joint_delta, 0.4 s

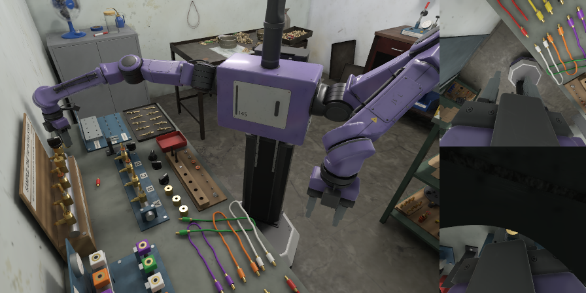R joints 120 78 36 44 -40 -93 -2, 386 -758 889, 0 0 -100, -17 -99 0, 27. L joints 161 37 19 112 -22 -79 53, 455 270 1035, -1 0 -100, 0 -100 0, 50. Torso joints 726. Base. Camera 920 224 1548, -72 -34 -61, -43 90 -1

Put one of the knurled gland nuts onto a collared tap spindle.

R763593539689399235704473 B500500500
